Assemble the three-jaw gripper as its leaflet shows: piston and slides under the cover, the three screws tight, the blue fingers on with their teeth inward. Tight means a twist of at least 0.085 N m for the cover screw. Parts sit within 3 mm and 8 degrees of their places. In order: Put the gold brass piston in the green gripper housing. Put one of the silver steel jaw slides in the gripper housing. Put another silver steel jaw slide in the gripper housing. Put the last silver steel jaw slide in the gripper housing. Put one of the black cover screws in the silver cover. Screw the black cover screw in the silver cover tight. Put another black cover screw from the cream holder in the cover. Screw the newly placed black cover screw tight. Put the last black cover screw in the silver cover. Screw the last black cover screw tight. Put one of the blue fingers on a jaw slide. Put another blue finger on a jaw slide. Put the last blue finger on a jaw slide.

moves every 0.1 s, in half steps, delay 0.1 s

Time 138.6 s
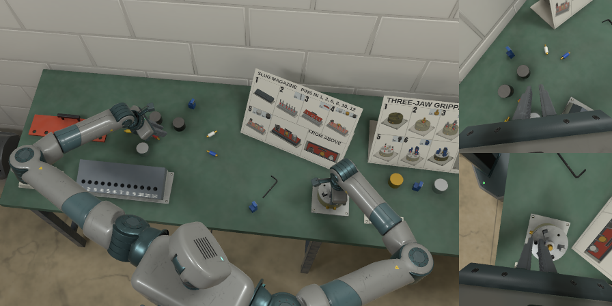C564 R572941408500600500484500599015e613870333 L413933478536591522553500415019e324855411

R501498498500368500500
R501498498500376500500e502480507
R501498498500414500500
hold
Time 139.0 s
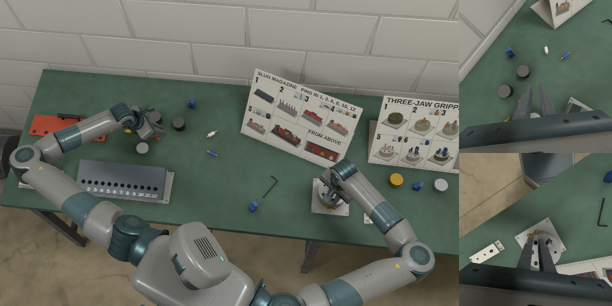C564 R573941408500600500422500563015e614867334 L413933478536591522553500415019e324855411

hold
R501498496500498500500
hold
hold
R499500497500546500485
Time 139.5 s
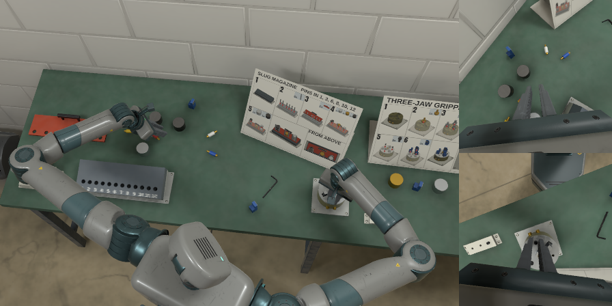C564 R573941408500600500419500558015e614866334 L413933478536591522553500415019e324855411

R499500497500590500500
R501500496500622500500
R501500496500630500500
R501500496500632500500
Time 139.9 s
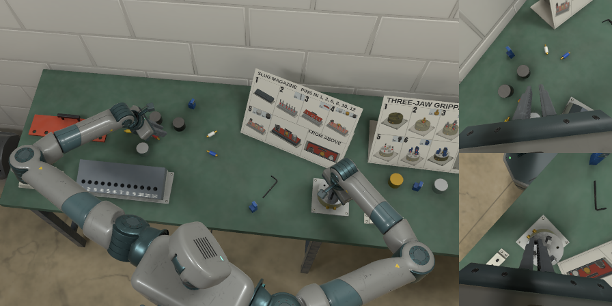C564 R572941408500600500469500595008e613869333 L413933478536591522553500415019e324855411

R501500496500632500500
R501500496501632498500
R501500496501632498500
R502500494500632500500e496514501
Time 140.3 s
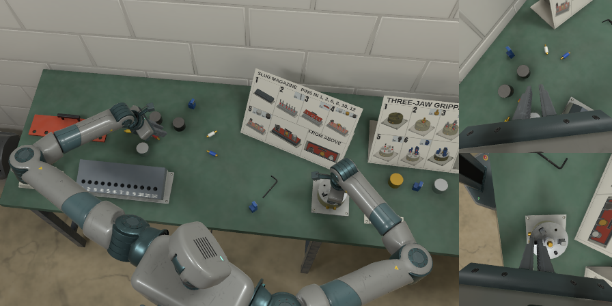C564 R572941408500600500549500587008e612873333 L413933478536591522553500415019e324855411

R502500494500632500500
R502500494500632500500
R502500494500630500500
R502500494500630500500
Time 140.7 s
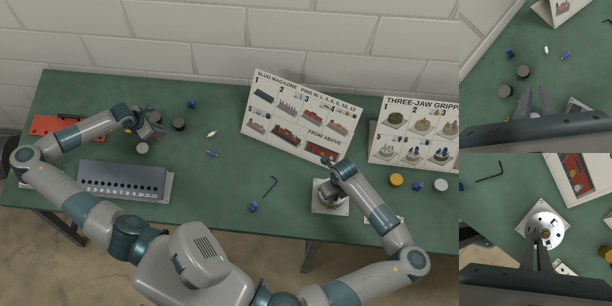C564 R572941408500600500597500524008e612875332 L413933478536591522553500415019e324854411

R500500494500632500500
R500500494498632499500
R500500494498632499500
R500500494500632500500
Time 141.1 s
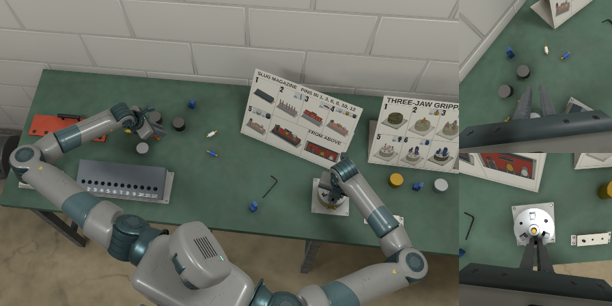C564 R573941408500600500584500446008e611879332 L413933478536591522553500415019e324854411

R500500494500632500500e493518502
R500500494500630500500
R499500496497630501500
R499500496499632502500
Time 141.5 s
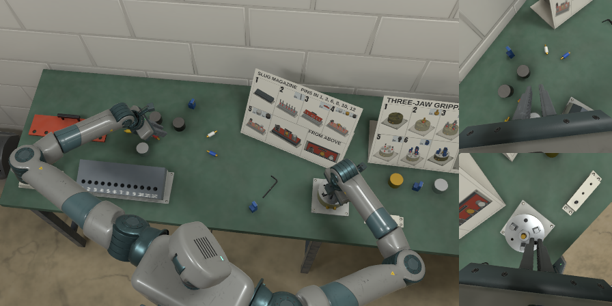C564 R573941408500600500518500402008e609883331 L413933478536591522553500415019e324855410

R499500496500632500500
R499500496500632500500
R499500496500624500500
R499500496500586500500
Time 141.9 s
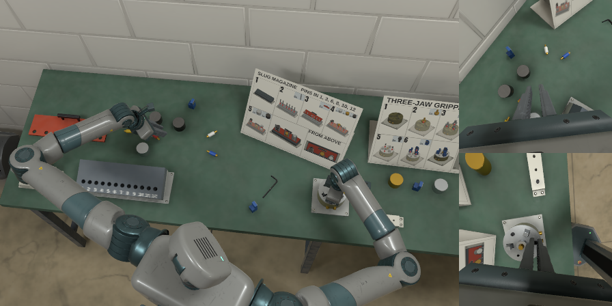C564 R573941408500600500441500419008e607888331 L413933478536591522553500415019e324855411

hold
R499500496499512502500
hold
hold
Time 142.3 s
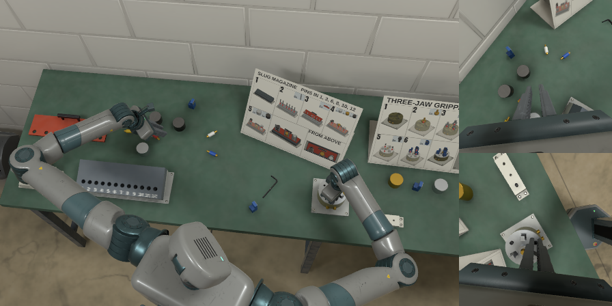C564 R573941408500600500427500432008e607889331 L413933478536591522553500415019e324855411

R499500496500454500514
R499500496500408500507
R501498498500376500500
R496498501499368502500
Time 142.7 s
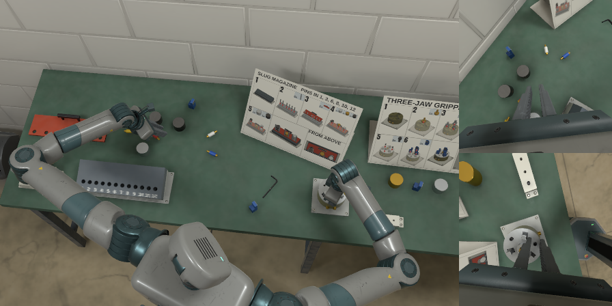C564 R573942408500600500463500407015e608887331 L413933478536591523553500415019e324855411

R498496499500368500500
R501498498500368500500
R501498496500368500500
R501498496500368500500
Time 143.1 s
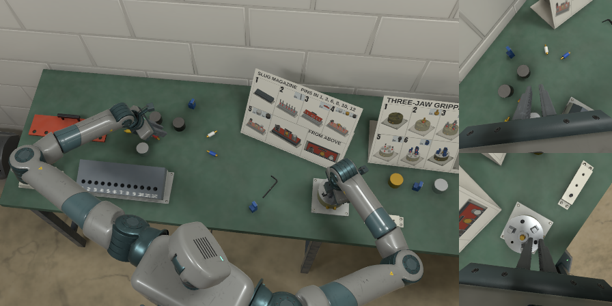C564 R572942408500600500543499409015e609882332 L413933478536591522553500415019e324855411

R501498496501368503500
R501498498499368502500
R501498498500370500500e506474506
R501498498500370500500
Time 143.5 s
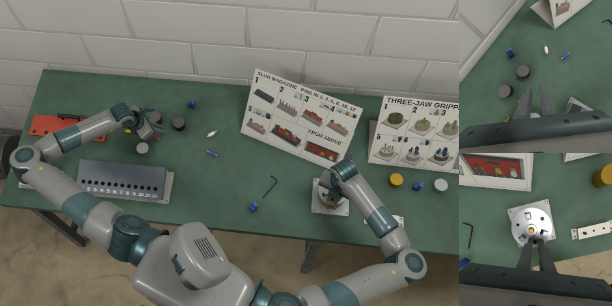C564 R572942408500600499595500469015e611878332 L413933478536591522553500415019e324855411

R501498498502368501500
R501498496499368502500
R501498496499368502500
R501498498499370502500
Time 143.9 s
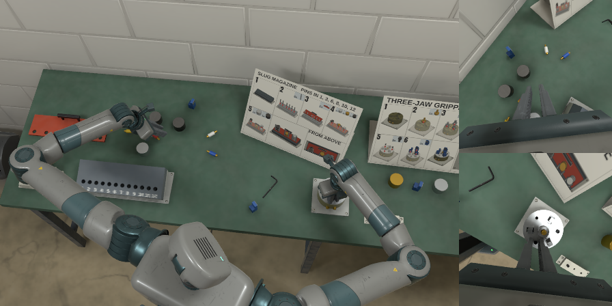C564 R573941408500600500588500548015e612874333 L413933478536591522553500415019e324855411

R501500498500368500500
R501498498500368500500
R501498496500368500500
R501498496499370502500
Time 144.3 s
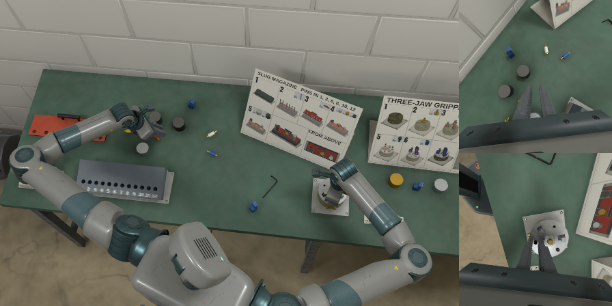C564 R573942408501600500525500597015e613871333 L413933478536591522553500415019e324855411

R501498496499370502500
R501498498499368502500e502480507
R499498497500368500500
R501498498500376500500
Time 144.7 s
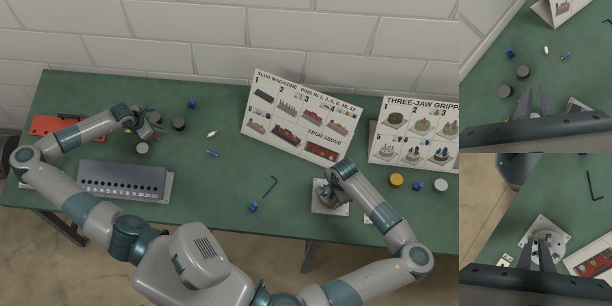C564 R573941408500600500446500584015e613868334 L413933478536591522553500415019e324855411

R499500496500414500500
hold
hold
R501498498500498500500
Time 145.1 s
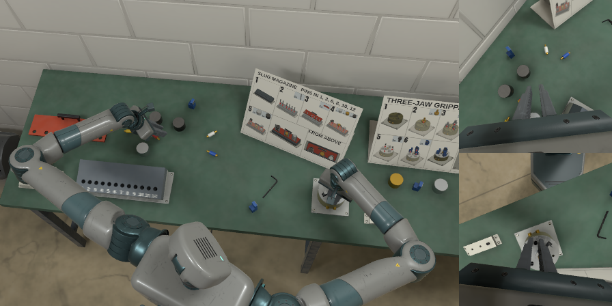C564 R572942408500600500419500559015e613867334 L413933478536591522553500415019e324855411

hold
hold
R501498496502546501485
R501498496502590501500
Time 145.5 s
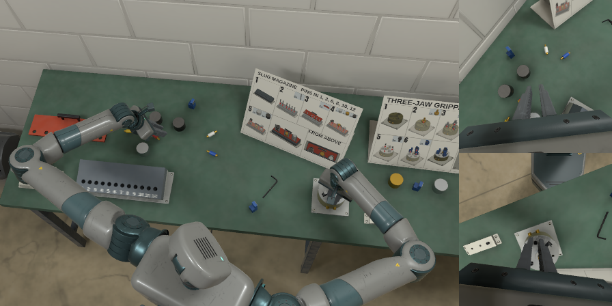C564 R572942408500600500423500564009e613867334 L413933478536591522553500415019e324855411

R501498496500622500500
R501498496500630500500
R501498496500632500500e498510499
R501498496500632500500
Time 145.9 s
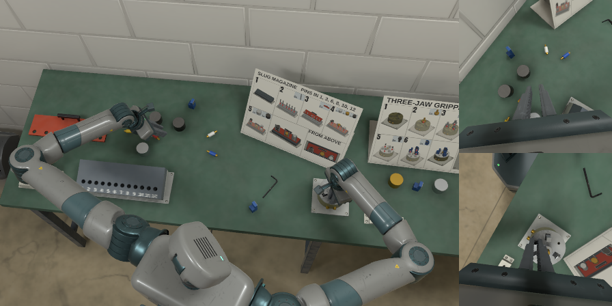C564 R572942408500600500489500599009e613870333 L413933478536591522553500415019e324855411

R501498496500632500500
R501498496500632500500
R502498494500632500500
R502498494500632500500
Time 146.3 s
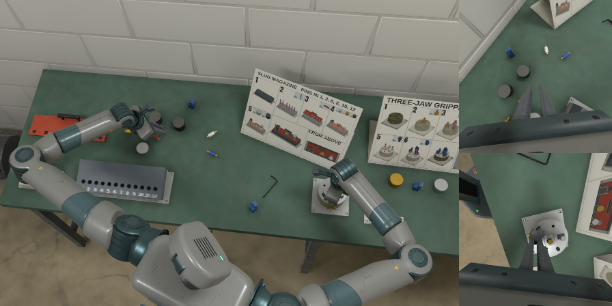C564 R572942408500600500565500576009e612872333 L413933478536591522553500415019e324855411

R502498494501632498500
R502498494500630500500
R502498494498630499500
R500498494498632499500
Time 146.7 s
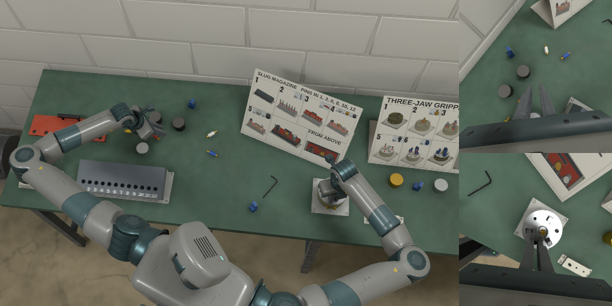C564 R573942408500600500600500504009e612876332 L413933478536591522553500415019e324855410

R500498494498632499500
R500498494500632500500
R500498494500632500500
R500498494500632500500
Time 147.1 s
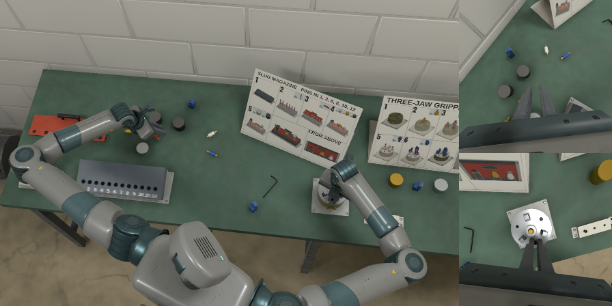C564 R573942408500600500571500430009e610881331 L413933478536591522553500415019e324854410

R500498494498630499500e492518504
R499498496498630499500
R499498496498632499500
R499498496500632500500
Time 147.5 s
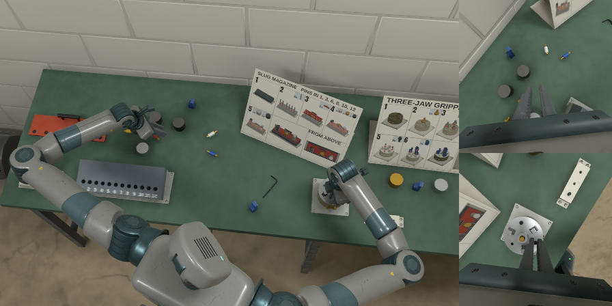C564 R573942408500600500498500400009e609884332 L413933478536591522553500415019e324855410

R499498496500632500500
R499498496500624500500
R499498496500586500500
hold
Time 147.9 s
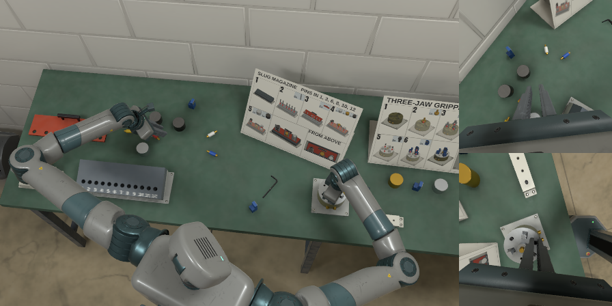C564 R573942408500600500431500428009e607889331 L413933478536591522553500415019e324855410

R499498496500512500500
hold
hold
R499498496500454500515
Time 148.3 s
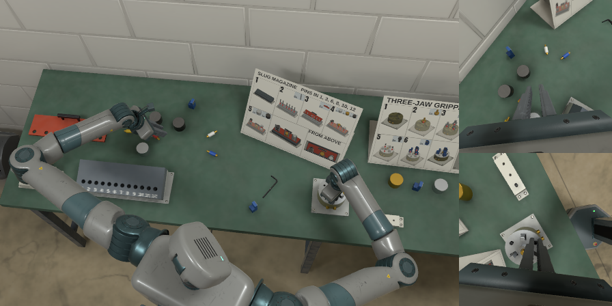C564 R573942408501600500427500432009e607889331 L413933478536591522553500415019e324855410

R499498496499408502506
R501498498499376502500
R497498501499368502500
R500498500500368500500
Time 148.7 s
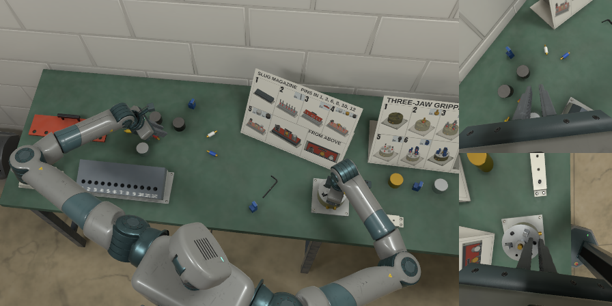C564 R572942408500600499483499402015e608886332 L413933478536591523553500415019e324855411

R501498498502368501500
R501498496502368501500
R502500494502368501500
R501498496500370500500e509470503
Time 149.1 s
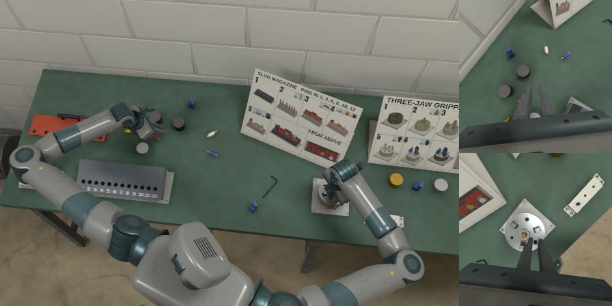C564 R573942408500600500560500420015e610881332 L413933478536591522553500415019e324855411

R501498498500370500500
R500498500500368500500
R501500498499368502500
R501498496499368502500
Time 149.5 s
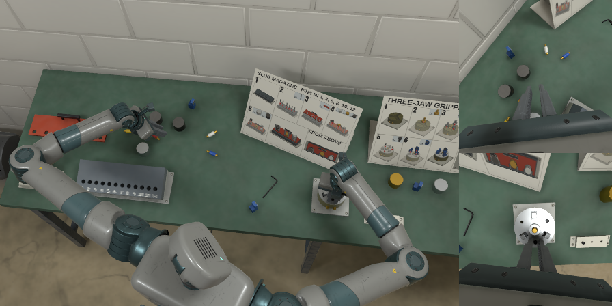C564 R572942408500600500599500489015e611877332 L413933478536591522553500415019e324855411

R501498496499370502500
R501498496500368500500
R501498498502368501500
R501498498500368500500
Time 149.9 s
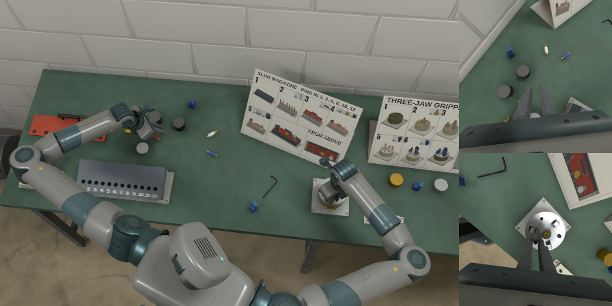C564 R573942408500600500576500565015e612873333 L413933478536591522553500415019e324855411

R501498498500370500500
R499498496499370502500
R501498496499368502500
R501498496500368500500
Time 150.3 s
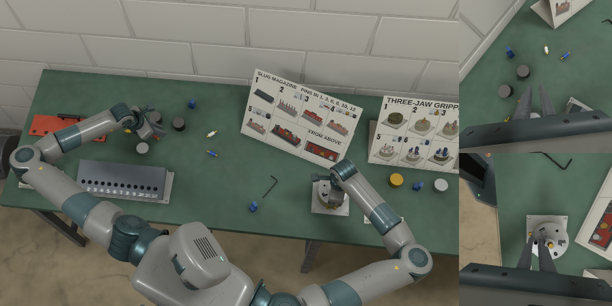C564 R573942408500600500505500600015e613870333 L413933478536591522553500415019e324855411

R501498498500368500500
R499498497500368500500e502480507
R501498498500376500500
R501498498500414500500
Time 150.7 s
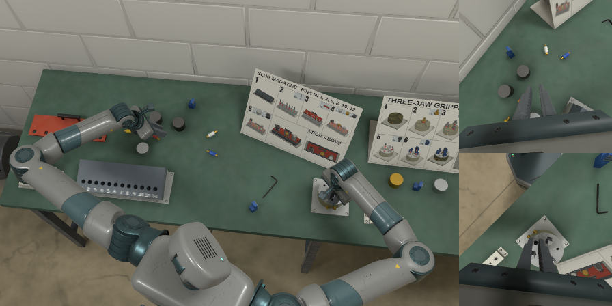C564 R573942408500600500431500572015e614867333 L413933478536591522553500415019e324855411

hold
hold
R501500496500498500500
hold
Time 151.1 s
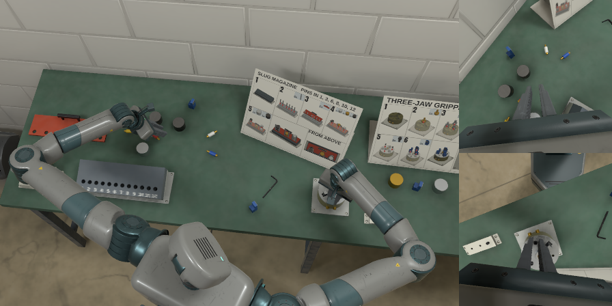C564 R573942408500600500419500558015e614866334 L413933478536591522553500415019e324855411

hold
R501498498500546500485
R501498498500592500500
R499498497500622500500
R501498496500630500500
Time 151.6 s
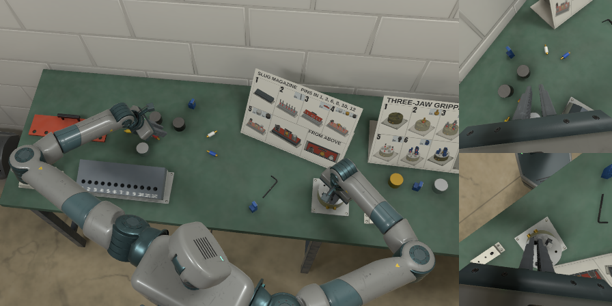C564 R572942408500600500451500587009e613868333 L413933478536591522553500415019e324855411

R501498496500630500500
R501498496500632500500
R501498496500632500500e499510497
R501498496501632498500
